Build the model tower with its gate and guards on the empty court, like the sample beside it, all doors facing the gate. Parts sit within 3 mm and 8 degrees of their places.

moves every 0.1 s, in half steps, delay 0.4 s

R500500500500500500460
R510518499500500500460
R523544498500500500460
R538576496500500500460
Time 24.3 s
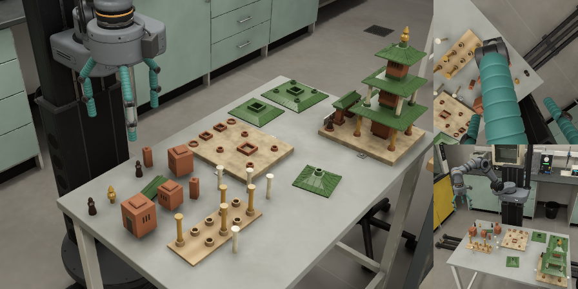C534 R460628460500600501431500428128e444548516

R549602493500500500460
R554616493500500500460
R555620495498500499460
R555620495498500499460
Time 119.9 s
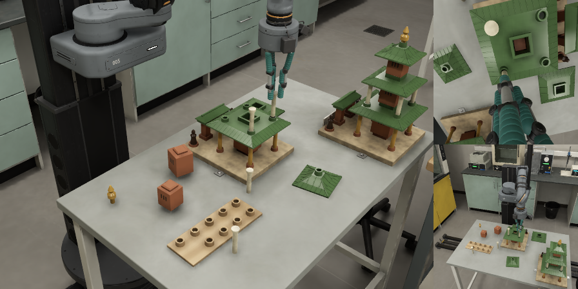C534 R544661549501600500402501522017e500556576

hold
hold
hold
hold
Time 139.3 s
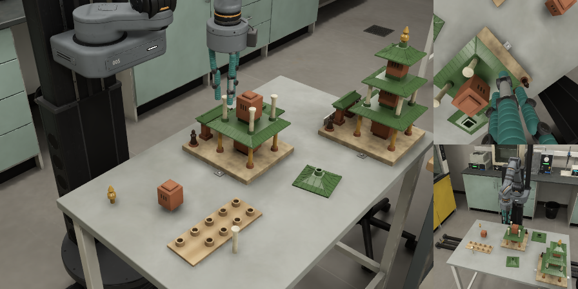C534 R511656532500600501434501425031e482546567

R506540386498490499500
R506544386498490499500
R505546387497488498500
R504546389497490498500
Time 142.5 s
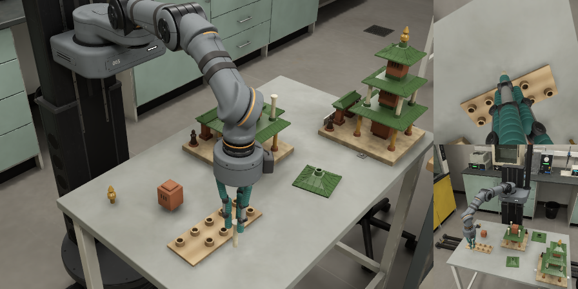C534 R515688454500600500454500411018e488596502

R509416598503494502500
R509418598503494502500
R509420602503492502500
R511422606503492502500
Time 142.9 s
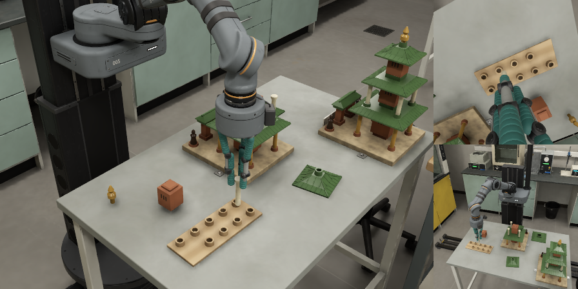C534 R517670472501600499457499410018e489574517

R510428608502492501500
R512430609502492501500
R513436612503492502500
R514440617503492502500
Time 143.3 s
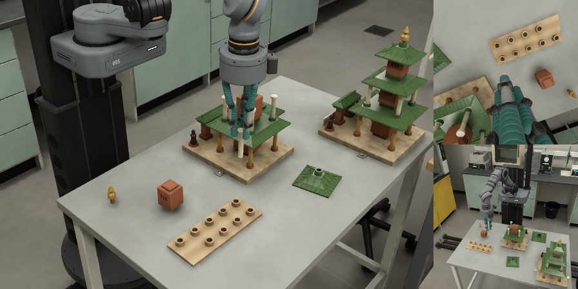C534 R519652494501600500462500408018e487557536

R515450620503492502500
R514460624502492501500
R513478626502492501500
R514500624502494501500
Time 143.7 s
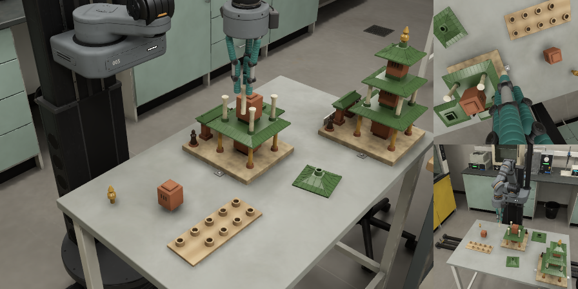C534 R521637518501600500467500405018e483546557

R514536613502494501500
R513572596502494501500
R511598568502494501500e534510528
R507608542
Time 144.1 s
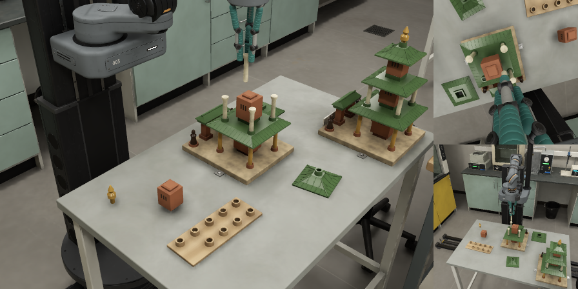C534 R524630544501600500473500404018e477541575

R503596521501498498500
R501572506
R500538500
hold
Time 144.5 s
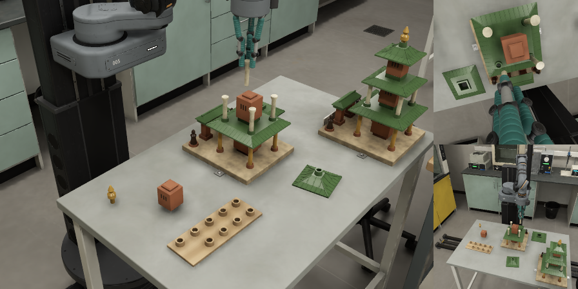C534 R526647563499600500477500403018e480542586

hold
hold
hold
hold
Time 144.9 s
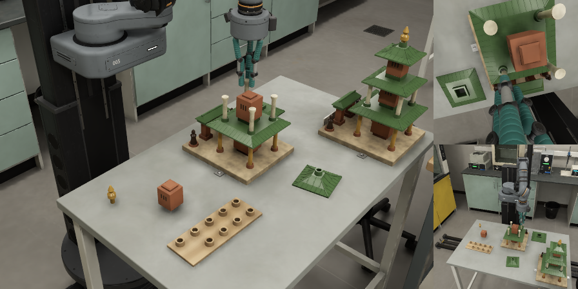C534 R526660565500600501478501403018e488545584

R501500498
hold
hold
hold
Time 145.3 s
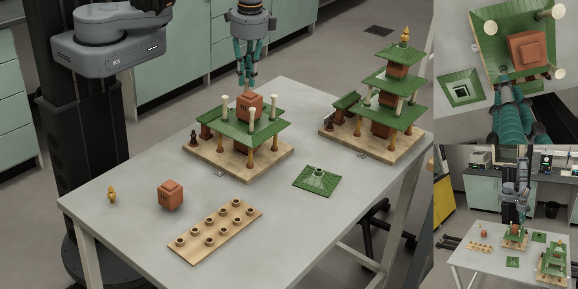C534 R526660565500600501478500403018e488545584

R500502500
R503506499
R503508499
R502510501
R499512502
R500512500
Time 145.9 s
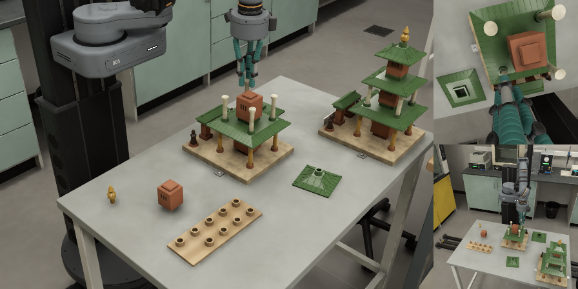C534 R526660565500600500478500403018e488545584

R500510500
R500510500
hold
hold
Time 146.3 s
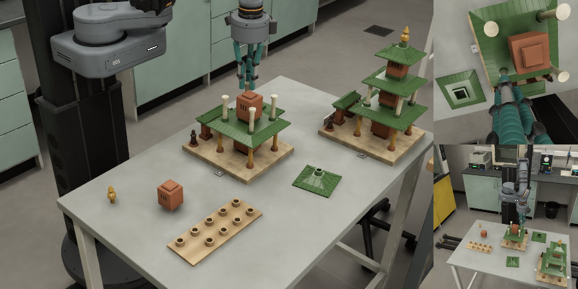C534 R526663565500600500478500403018e490546583

hold
hold
hold
hold
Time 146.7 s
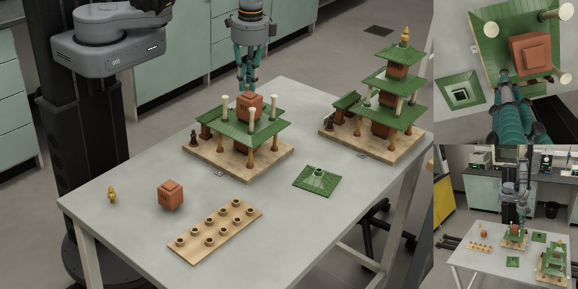C534 R526664565500600500478500403018e491547583

hold
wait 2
R500504500500498500513
hold
R500502500
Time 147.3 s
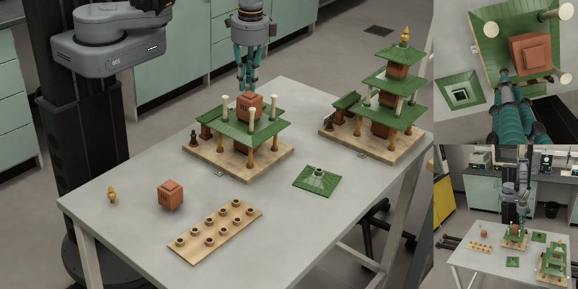C534 R526664565500600500478500403018e491547583

hold
hold
hold
R500490500
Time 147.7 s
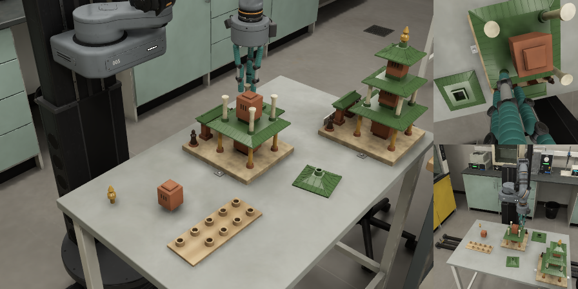C534 R526664565500600500478500402028e491547583

R500474500
R503468507500500500539
R508474524
R519496549
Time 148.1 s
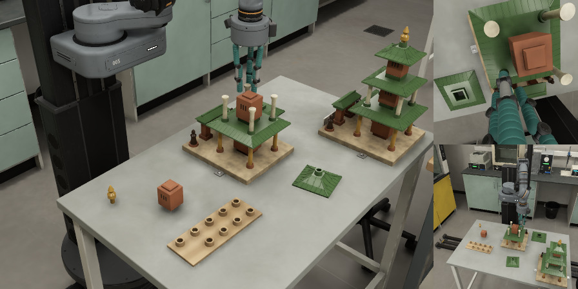C534 R526664565500600500478500402031e491547583

R527526574
R533554587
R534572589
R531580586
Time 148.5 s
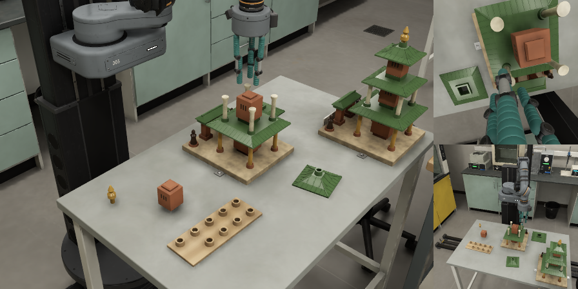C534 R528658568500600500478500402042e488545585

R530586580
R529592575501498498500
R526594568
R520586555
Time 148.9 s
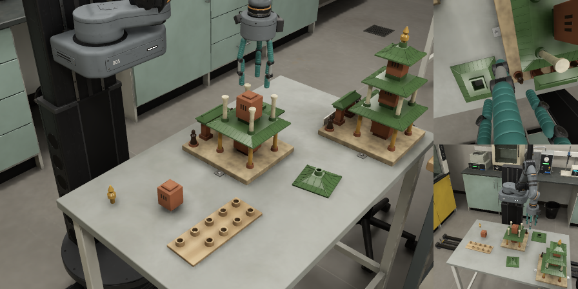C534 R534671587499600500478500402070e497550594

R514570537
R509544520
R504518505
R500504500
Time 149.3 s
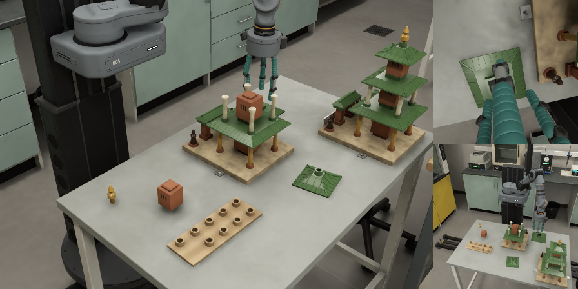C534 R540691602498600500479500402070e511563603

hold
hold
R503514499
R503526499
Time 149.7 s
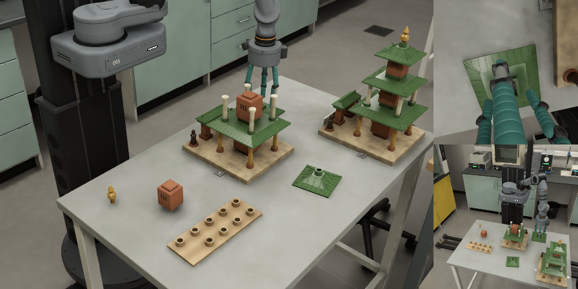C534 R541699606499600500479500402070e517571607

R501528498
R500520500500502500477
R500510500
hold
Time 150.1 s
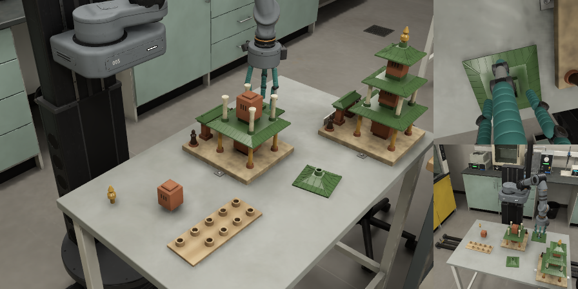C534 R541701606500600500479500402070e517572607

hold
hold
hold
hold
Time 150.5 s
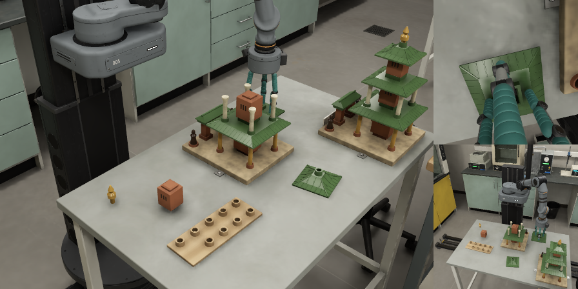C534 R541705606499600500478500402062e520576607

R500500500500500500493
R500498500500500500504
R500492500
R500482500
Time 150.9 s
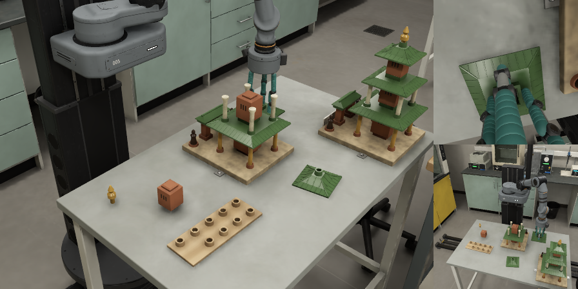C534 R541705606499600500478500402052e520576607

R500460500
R499438497
R497408493
R496390488
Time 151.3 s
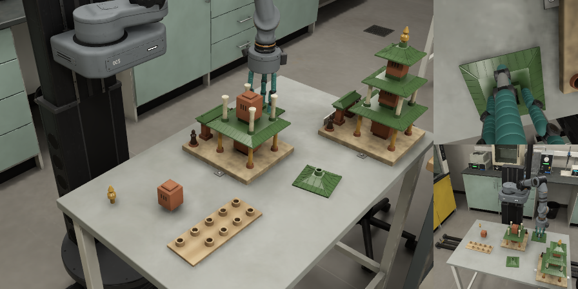C534 R541704606499600500478500402052e519575607

R496382481e433430491
R494384472e432440488
R494386461
R490392449
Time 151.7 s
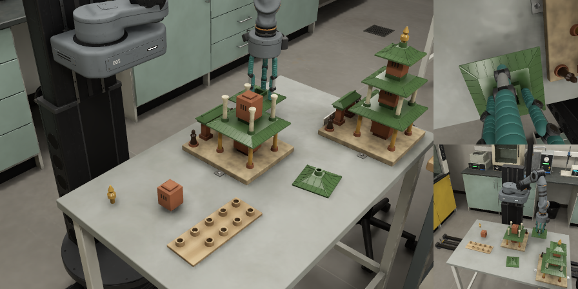C534 R541688605500600500478500402052e513565606

R488400433
R485412418
R482430404
R480450393
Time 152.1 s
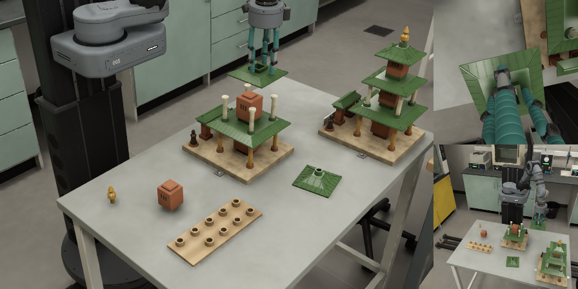C534 R540663598500600500479500402052e498551603

R480474386
R480494381500502500500
R479514383
R478528392
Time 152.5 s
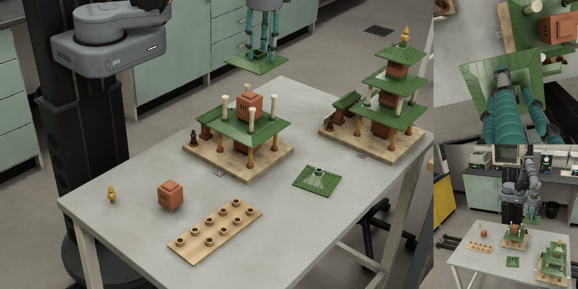C534 R536646580500600501479501402052e487544594

R483534421
R490532451
R495520478
hold
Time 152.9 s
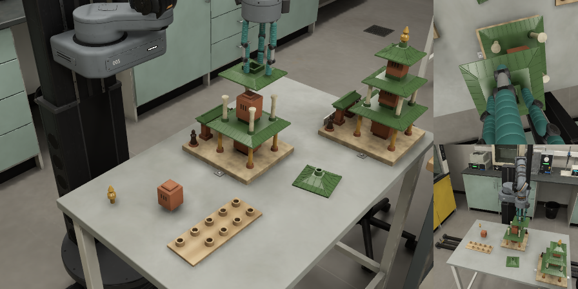C534 R532646554500600501478501402052e486544580

hold
hold
hold
hold
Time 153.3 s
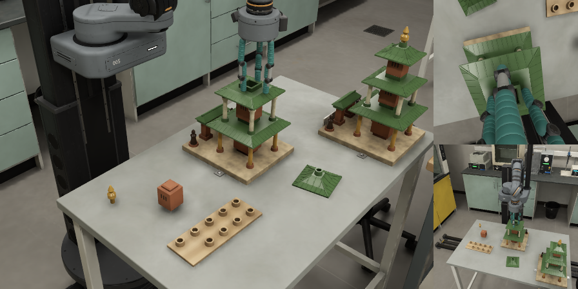C534 R530653545500600501478501402052e489546572

hold
R499498502
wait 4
R499500502501500503500
R499502502
R500506500
R500508500
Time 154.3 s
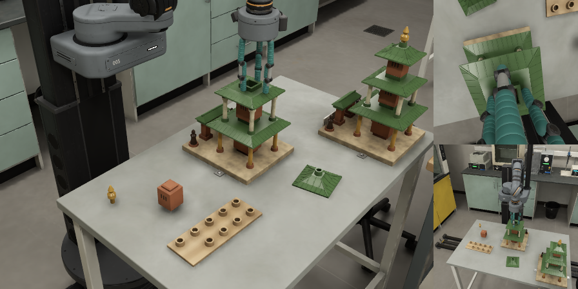C534 R530652545500600501478501402052e489546572

R500510500
R499508502
R499506502
hold
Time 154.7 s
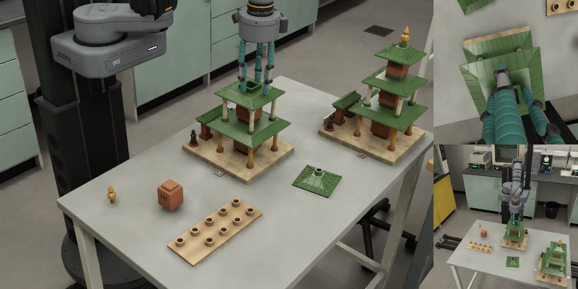C534 R530654545499600501478501402052e490547572

hold
R500498500
hold
hold
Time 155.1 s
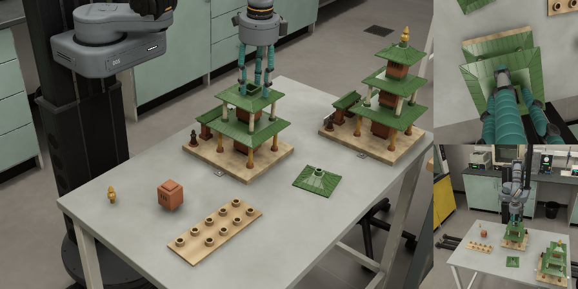C534 R530655545499600501478501403052e490547571

hold
R500500500500500500517
hold
hold
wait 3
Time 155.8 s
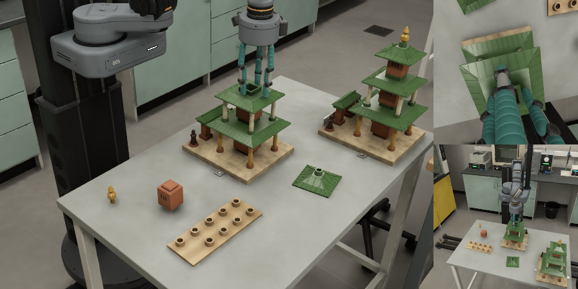C534 R530655545499600501478501402054e491547571

R500498500
R500490500
R497478498500500500504
R488466490
R475462475
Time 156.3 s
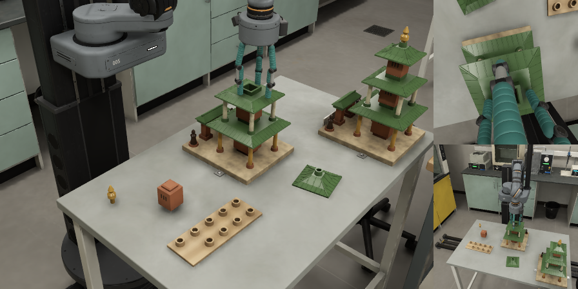C534 R530655545499600501478501403069e491547571

R453476447
R434498425
R423522416500500500500
R421536415500498500500
